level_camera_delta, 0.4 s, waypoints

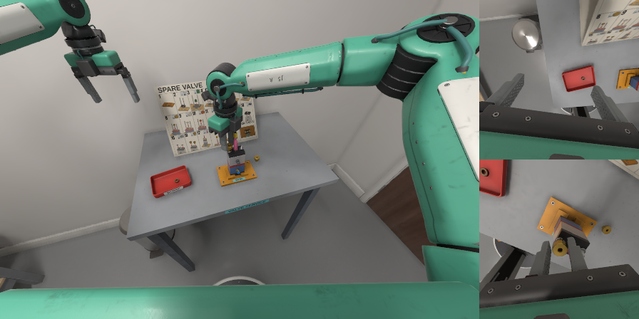R -40 362 422, 0 100 1, 58 0 81, 28. L -384 227 483, 0 100 0, 100 0 1, 110. Camera 528, 0 72 69, 100 0 0

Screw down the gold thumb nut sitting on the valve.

R499499496500413500511 L500500500500500500500
